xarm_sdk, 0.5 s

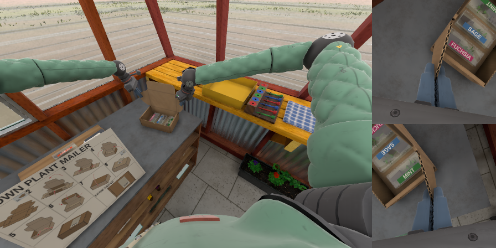R 770 -132 977, 27 18 -95, 54 -84 -1, 2. L 932 130 969, -6 -40 -92, -99 13 1, 2. Base. Head -13 47. Camera 144 -18 1481, 66 -15 -74, -22 -98 0
right.set_servo_cartesian([769.5, -131.8, 977.3, -179.4, -18.7, 32.2])
right.set_gripper_position(17)
left.set_servo_cartesian([932.2, 129.5, 969.1, 179.3, -23.6, -97.1])
left.set_gripper_position(17)
base.move(0.0, 0.0, 0.0)
head.move(-12.6, 47.1)

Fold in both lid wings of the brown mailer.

right.set_servo_cartesian([763.2, -96.5, 977.1, -179.9, -17.8, -8.7])
right.set_gripper_position(2)
left.set_servo_cartesian([893.9, 121.0, 969.1, 179.8, -23.0, -56.6])
left.set_gripper_position(0)
